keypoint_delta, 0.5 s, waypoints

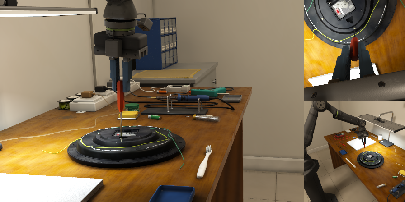R -77 148 972, -5 99 15, 92 11 -37, 15. Camera 326, -1 19 98, 100 5 0

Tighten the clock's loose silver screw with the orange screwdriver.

R500502500508502496492500504
